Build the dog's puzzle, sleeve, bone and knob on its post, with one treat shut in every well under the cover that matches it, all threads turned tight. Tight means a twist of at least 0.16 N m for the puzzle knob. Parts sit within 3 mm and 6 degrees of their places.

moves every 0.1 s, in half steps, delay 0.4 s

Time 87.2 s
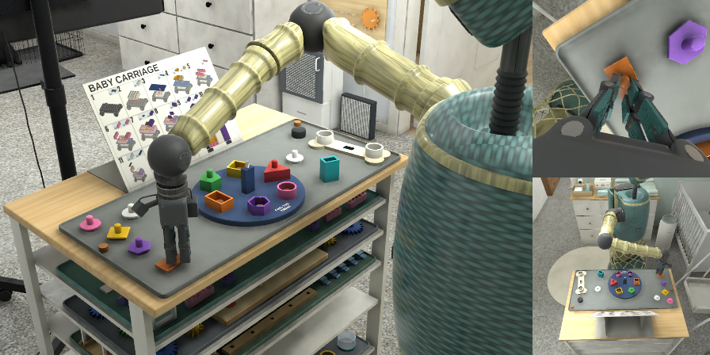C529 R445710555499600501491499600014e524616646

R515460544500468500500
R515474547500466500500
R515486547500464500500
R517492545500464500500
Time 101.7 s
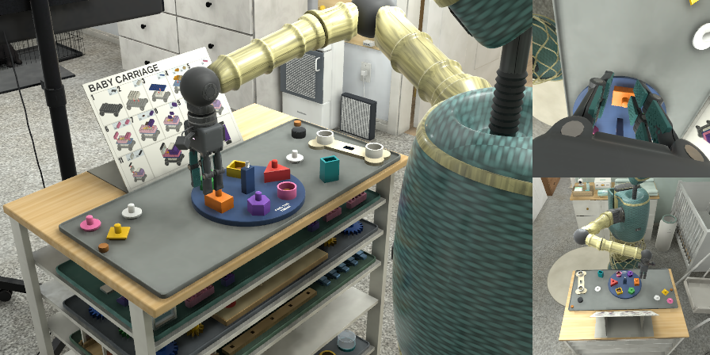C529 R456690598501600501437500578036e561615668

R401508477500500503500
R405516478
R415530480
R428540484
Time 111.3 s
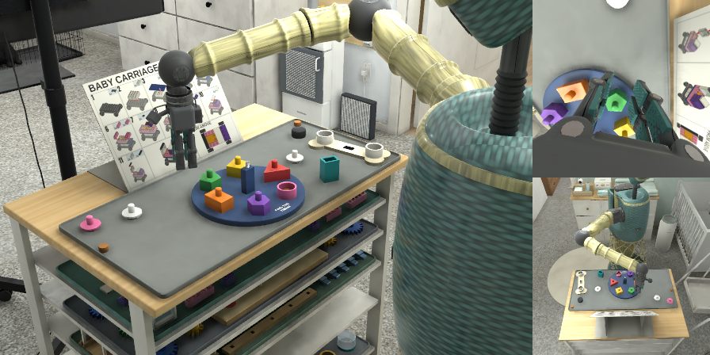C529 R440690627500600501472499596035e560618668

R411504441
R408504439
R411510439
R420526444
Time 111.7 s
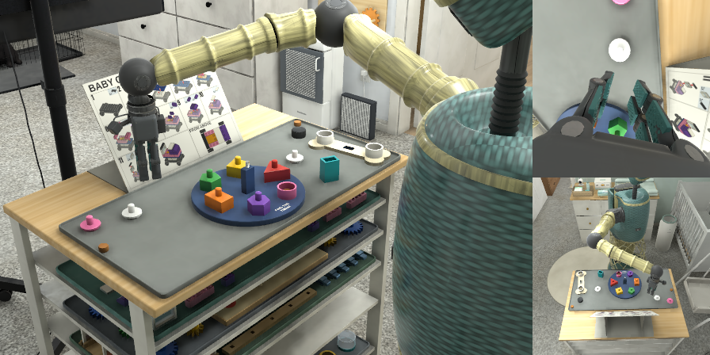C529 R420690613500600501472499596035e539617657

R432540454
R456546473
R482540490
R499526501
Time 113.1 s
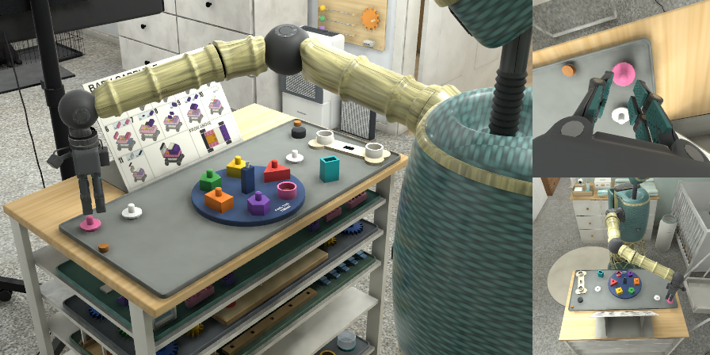C529 R392700594500600501472499596035e509625634

hold
R501508501
R501520501
R503534500
R503546500
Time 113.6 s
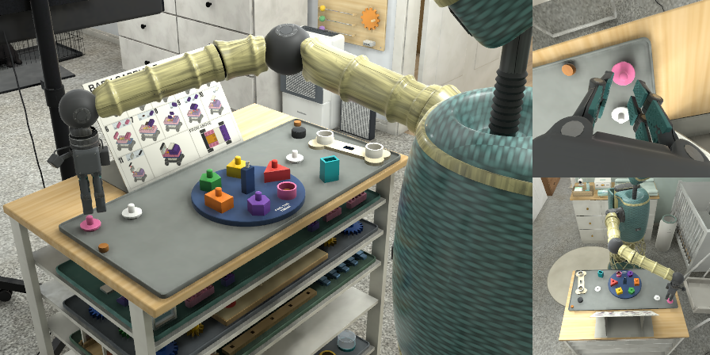C529 R392700595500600501472499596035e510625634

R501542501
R501526501
R501510501
hold
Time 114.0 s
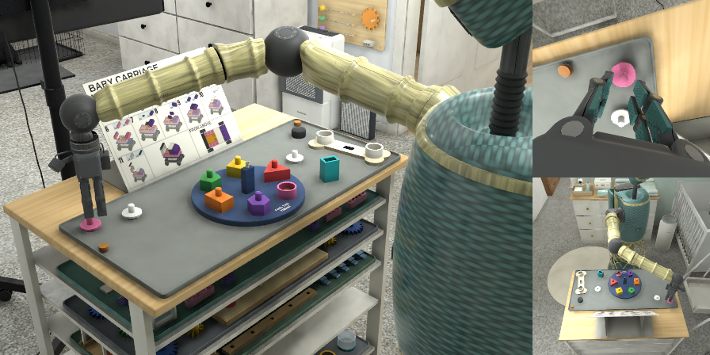C529 R393704595500600501472499596035e509627634

R503502503500500500464
hold
R501500501
hold
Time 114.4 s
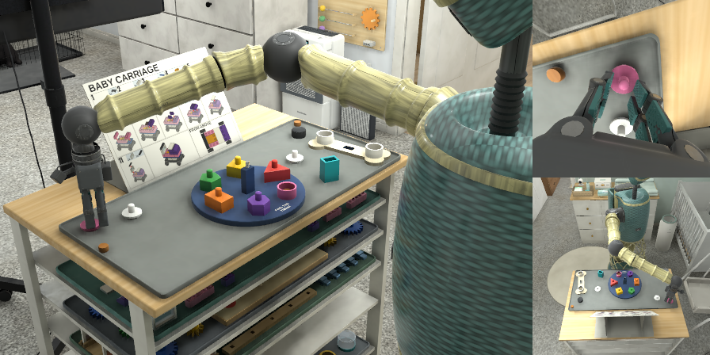C529 R392710595500600501472499596036e508630634

R501498501
R501482501
R501460501
R504430501
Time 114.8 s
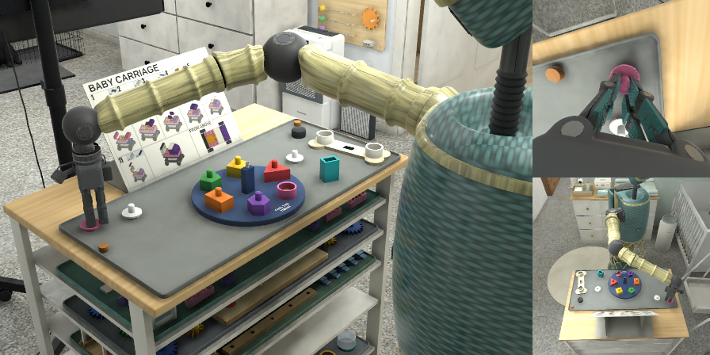C529 R393710595500600501472499596014e509630634

R511412503
R528404509
R549412513
R572430522
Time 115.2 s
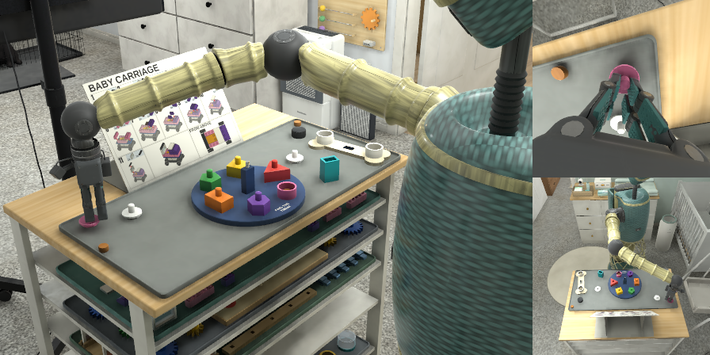C529 R392706595500600501472499596014e509627634

R590452526
R602476529
R606494530
R607502529e555484536
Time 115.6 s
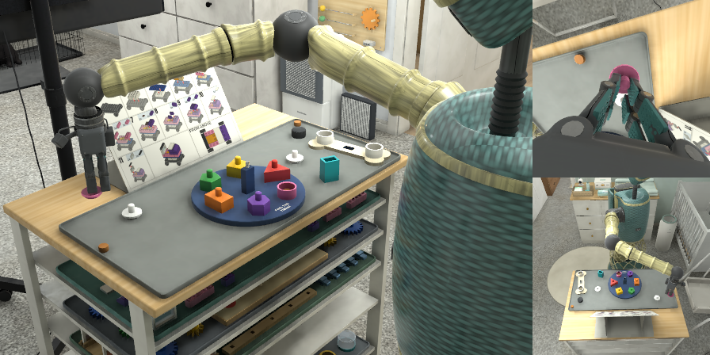C529 R398686596499600501472499596014e516617638

R607504529e554492534
R607502529e555488530
R609504530
R609504530
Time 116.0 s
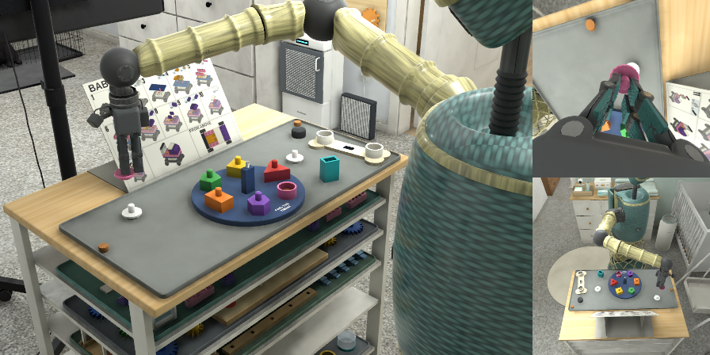C529 R418679601499600501472498596014e533610651

R607504529
R607504529
R607504529
R607502529
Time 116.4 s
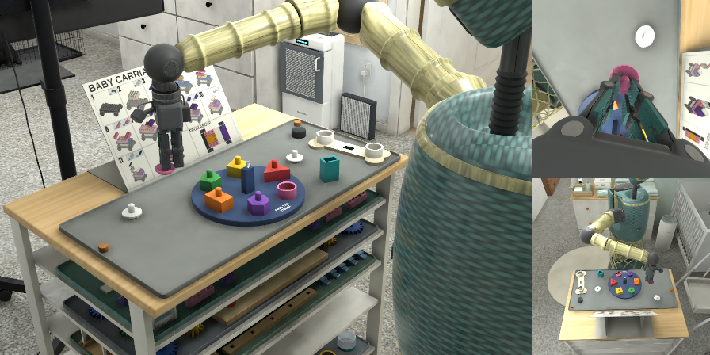C529 R441679607499600501472498596014e553611663

R607502529e565504517
R607506529
R606510530
R602522529
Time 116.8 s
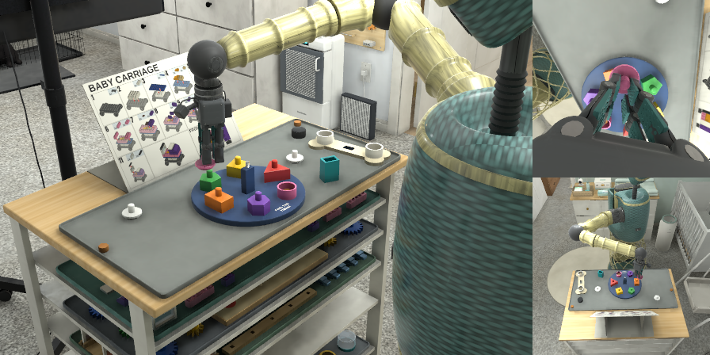C529 R464679612499600501472498596014e575612672

R597538527
R578560522
R554576517499500499500
R527568510
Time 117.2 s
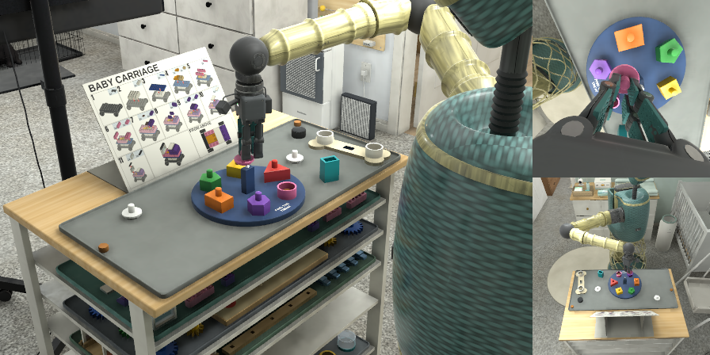C529 R487680618499600501472499596014e598618677

R510548504
R503526500
hold
hold
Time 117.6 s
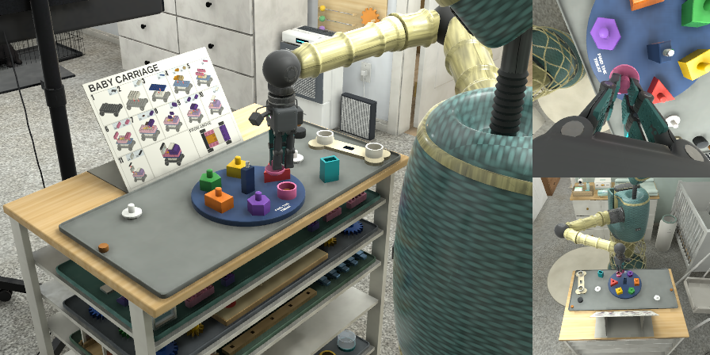C529 R503691622499600501472499596014e615627679

hold
R516502507
R528504511
R527508510
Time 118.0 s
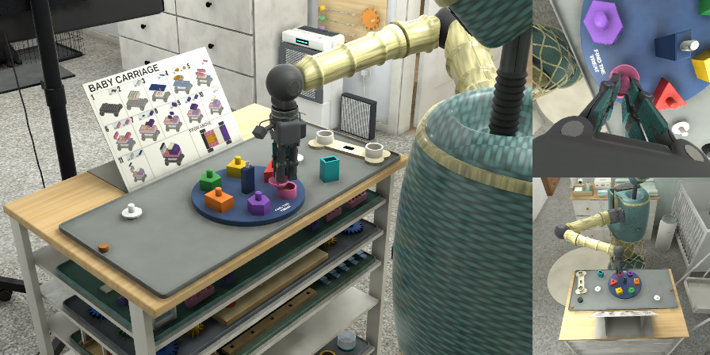C529 R504697622500600501472499596014e615629680

R517512509
R507514504
R504514501
R501516501e455484503
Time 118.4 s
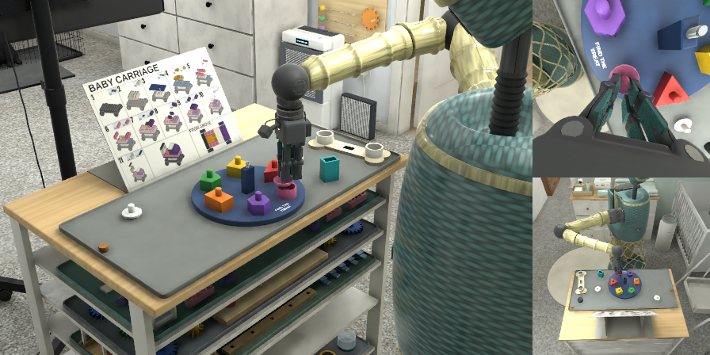C529 R508698623499600501472499596014e619630679

R500516503
hold
R501504501
hold
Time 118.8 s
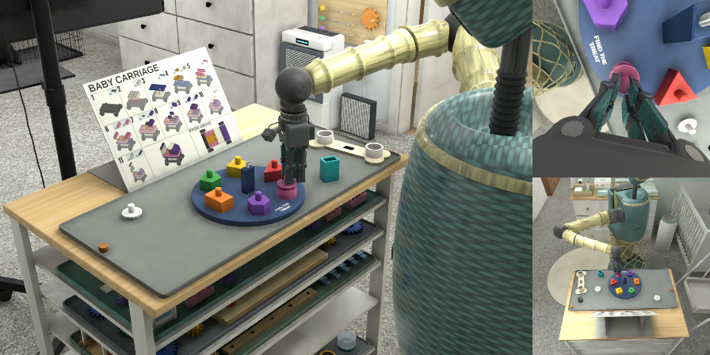C529 R509700624500600501472499596014e621632680

hold
hold
hold
R499504501
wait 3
R501504501500500500515
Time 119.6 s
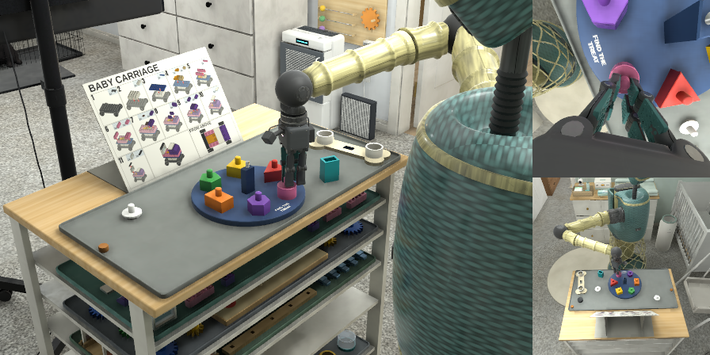C529 R509702624500600501472499596014e621633680

hold
hold
hold
R500492503
R501472504
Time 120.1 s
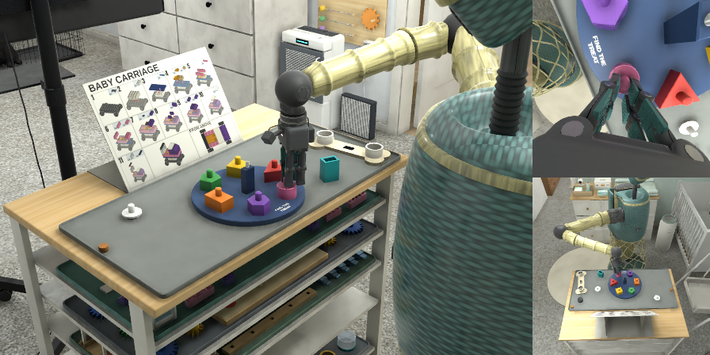C529 R509702624500600501472499596019e621633680

R515460518500498500520
R541460544500494500500
R562470565499492501500
R573486580500492500500
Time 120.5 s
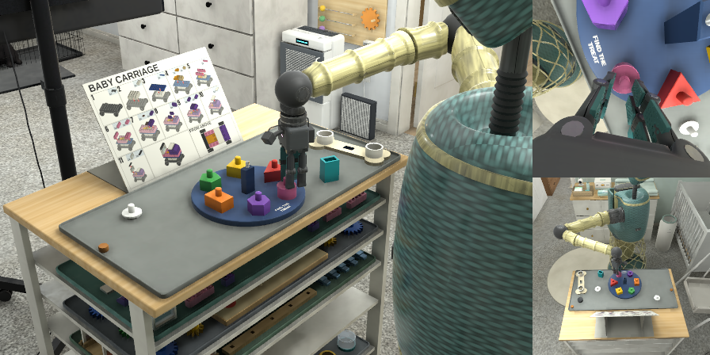C529 R509701624500600501472499596030e621633680

R572500581500492500500
R567506577500492500500
R559510565501494499500
R542512548501496499500
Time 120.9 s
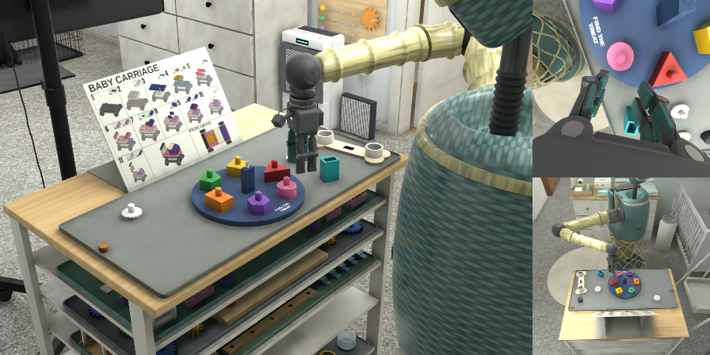C529 R517693632499600500469499595050e634636678

R522512528
hold
hold
hold
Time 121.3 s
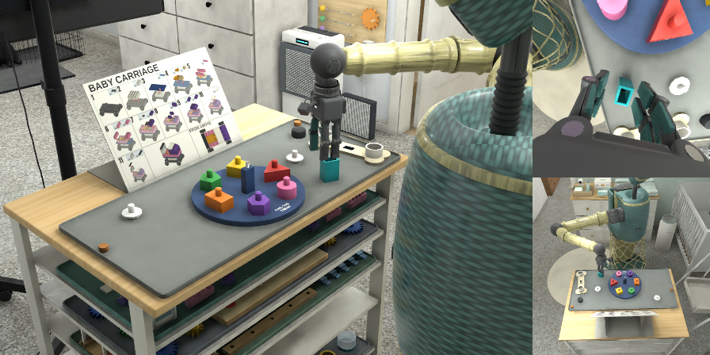C529 R532693647499600500464499593050e653648673

R500518503
R500534503500498500500
R500546500
R500548500
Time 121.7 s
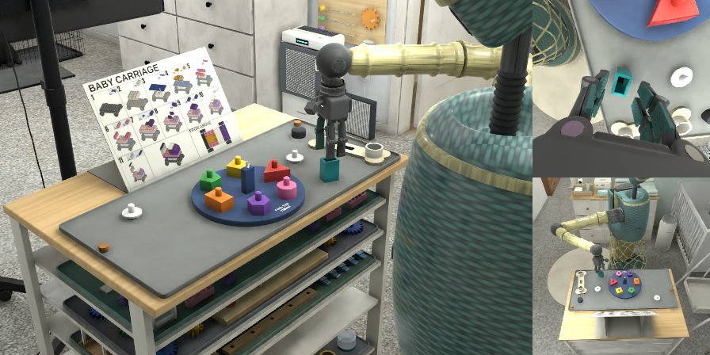C529 R534694651499600501463499593050e657651672

R501536501
R500518503
hold
hold
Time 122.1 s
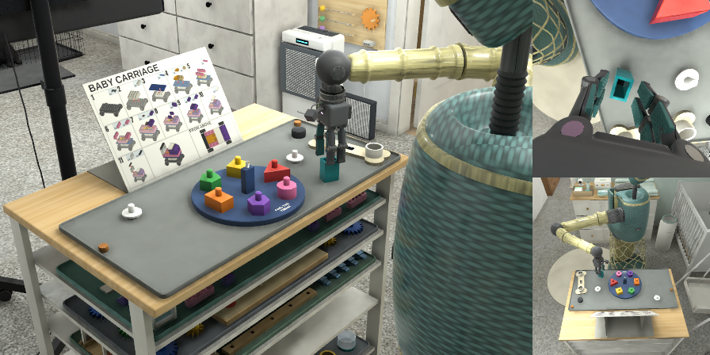C529 R534700651499600501462499593050e657651671

R500502500500500500460
R500502500500500500460
R500502503500500500460
R500502503500500500466
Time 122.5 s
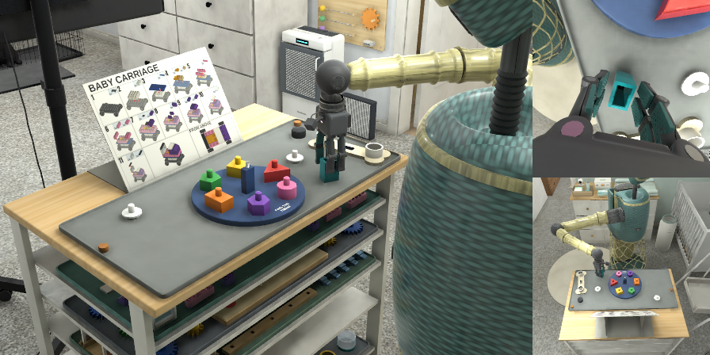C529 R534705651500600501462499593050e657651671

R501498501
R501480501
R499458501
R496430501
